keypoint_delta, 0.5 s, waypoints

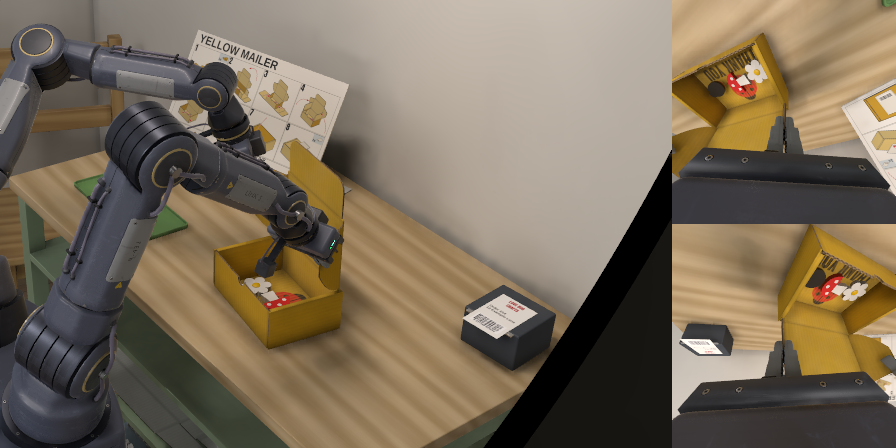R 43 988 1534, 34 78 52, -84 1 54, 2. L -81 987 1746, 35 94 3, -8 0 100, 2. Base. Camera 1161, 3 51 86, 100 -7 0

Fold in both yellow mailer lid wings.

R449518524544483472560483476 L491513457506490532517490545 B500500500
